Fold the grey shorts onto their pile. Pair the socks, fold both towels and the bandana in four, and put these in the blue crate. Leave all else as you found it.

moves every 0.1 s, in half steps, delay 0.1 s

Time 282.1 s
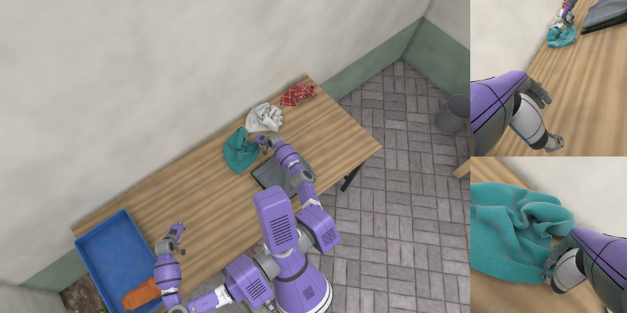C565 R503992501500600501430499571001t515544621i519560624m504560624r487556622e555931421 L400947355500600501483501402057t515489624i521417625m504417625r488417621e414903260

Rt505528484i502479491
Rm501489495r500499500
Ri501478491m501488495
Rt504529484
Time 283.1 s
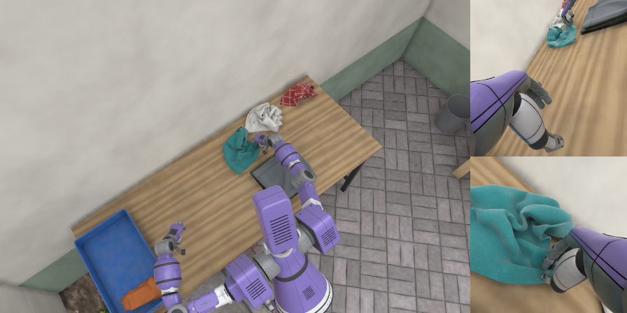C565 R503988500500600500430500571001t517543622i523559625m503560626r487554622e557930421 L400947355500600501483501402057t515489624i521417625m504417625r488417621e414903260

R492422494501500503500t504531482
R486420492503500503500
R482416492505500504500
R478420491505500504500
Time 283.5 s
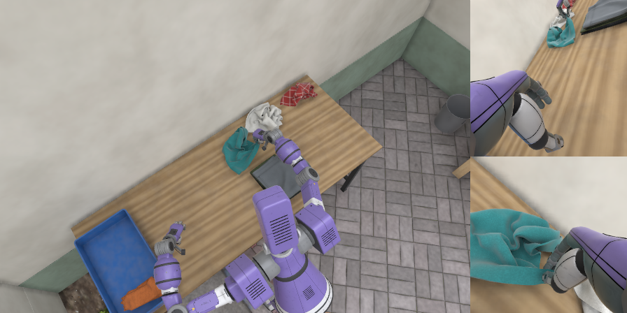C565 R501972499499600501430498571001t514543622i517559625m503559626r487553622e562928422 L400947355500600501483501402057t515489624i521417625m504417625r488417621e414903260

R474418489507500505500
R472420489507500505500i502477490
R470418488507498505500
R469422485505498504500
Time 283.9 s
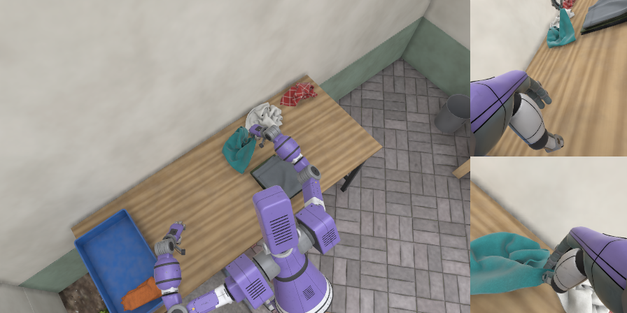C565 R495954497495600506430492571001t515543622i519559625m503559626r487553622e564924424 L400947355500600501483501402057t515489624i521417625m504417625r488417621e414903260

R468420483505500504500r500499500
R470422483507500505500i495478490e492474510
R472420480508500508500e494474508
R474424479506500507500e493478506
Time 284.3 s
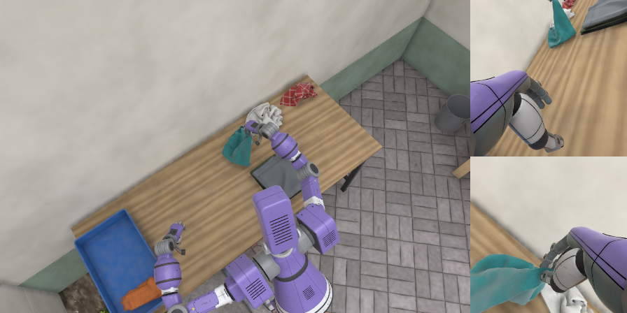C565 R489936494492599511430486570001t517543622i525558625m503559626r487553622e561919426 L400947355500600501483501402057t515489624i521417625m504417625r488417621e414903260

R473422476508498508500t503532482
R472424473508498506500
R472424473508498506500
R471426471508498506500i495477490m501486493
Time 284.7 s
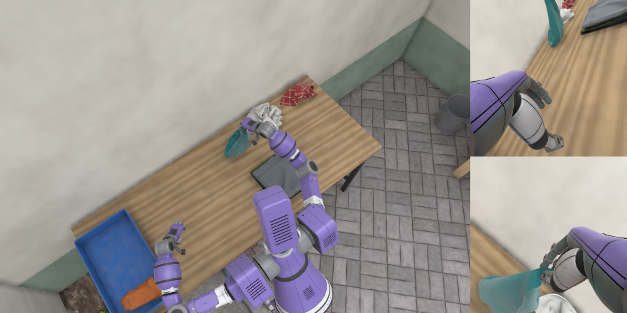C565 R483920489487598517430479568001t517544622i524559625m503559626r487553622e559914427 L400947355500600501483501402057t515489624i521417625m504417625r488417621e414903260

R470424468510498506500
R471422466510498508500r500499500
R471424466508500508500m502485493
R471426466508500506500
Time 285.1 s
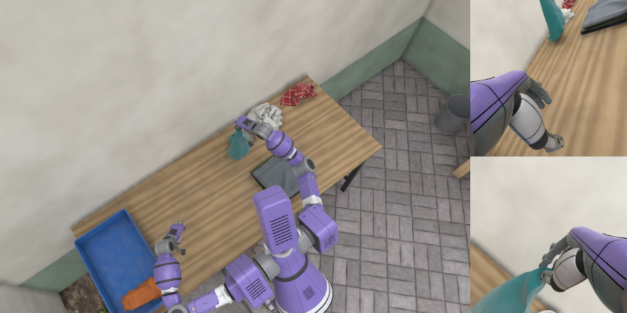C565 R476903482482595524431470566001t518544622i526559626m503560626r487552622e555909428 L400947355500600501483501402057t515489624i521417625m504417625r488417621e414903260

R469430465510498506500i493477489
R471430466510498506500t502532481
R471430464508498506500
R469428461508498506500
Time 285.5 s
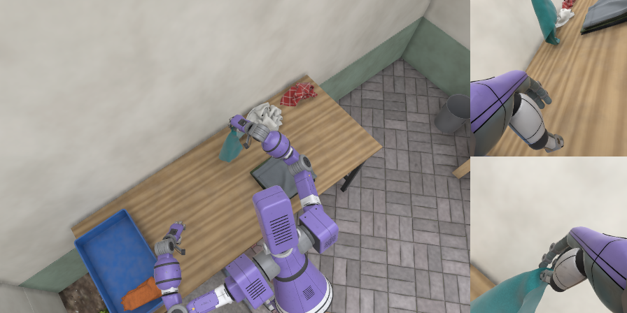C565 R469887475477593530432463563001t519544622i526559626m504560627r487552622e549903429 L400947355500600501483501402057t515489624i521417625m504417625r488417621e414903260

R470432462508498506500
R471432460508498506500e472460495
R470434457508498506500e474458494
R473436456509498504500
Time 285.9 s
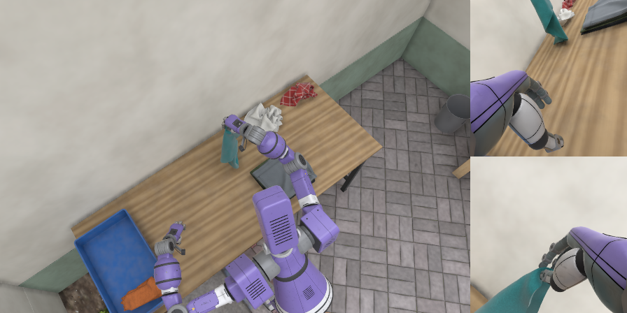C565 R463872467473589536433456559001t519544622i526559626m504560627r487552622e542895428 L400947355500600501483501402057t515489624i521417625m504417625r488417621e414903260

R474434453509496504500
R473434450508496506500
R474436448508496506500
R475438446509498504500
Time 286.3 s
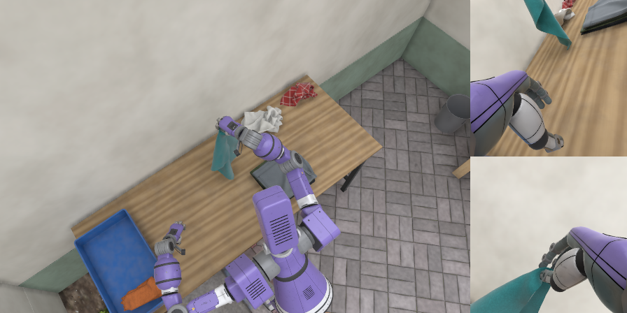C565 R457858457469586541433450555001t519544622i526559626m504560627r487552622e536886425 L400947355500600501483501402057t515489624i521417625m504417625r488417621e414903260

R475438444509498504500
R476438443508496506500
R477440441508496506500
R479442441509498504500
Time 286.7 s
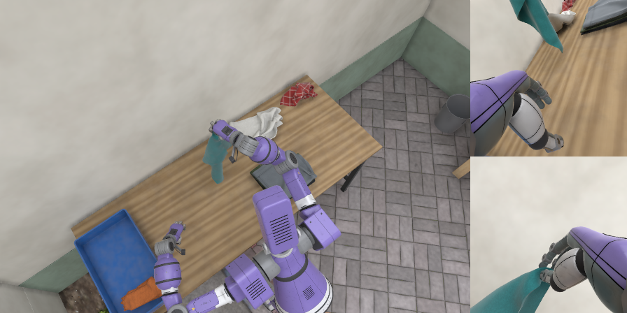C565 R451844445465582546434444550001t519544622i526559626m504560627r487552622e529877421 L400947355500600501483501402057t515489624i521417625m504417625r488417621e414903260

R480448444509498504500e489450478
R483458452507498505500e502452484
R489468465505498504500e497470486
R491476475504498502500e493480486
